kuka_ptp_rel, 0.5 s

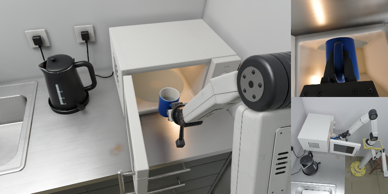R joints 2 19 133 0 -18 0, 561 -20 117, 71 -3 -70, 5 100 0, 14. Camera 70 226 724, 69 -19 -70, -25 -97 2

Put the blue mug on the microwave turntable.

PTP_REL {A1 0.00, A2 9.88, A3 -16.61, A4 0.50, A5 6.15, A6 -0.60}
GRIP(0.0)
